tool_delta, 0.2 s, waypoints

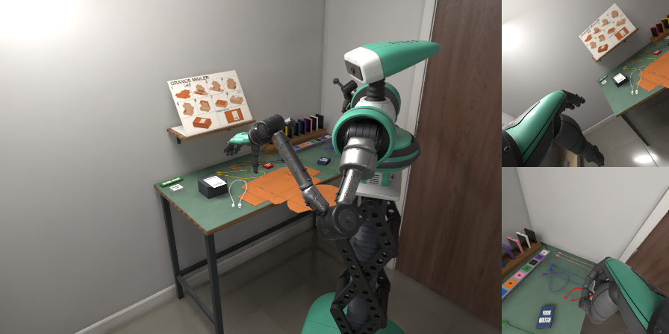R 505 582 1942, -25 91 32, 79 0 61, 0, tips 17 40 107, 19 52 108, 7 45 63, -10 43 57, -22 42 51. L -40 476 1089, -17 96 21, 60 27 -75, 96, tips 15 12 123, 21 -106 124, 4 -106 125, -13 -107 122, -28 -104 102. Base. Camera 1763, -2 42 91, 100 4 0

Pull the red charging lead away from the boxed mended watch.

R491499518500500500500t500505498i501495497m500500500r500500500l500500500 L500500500 B500500500
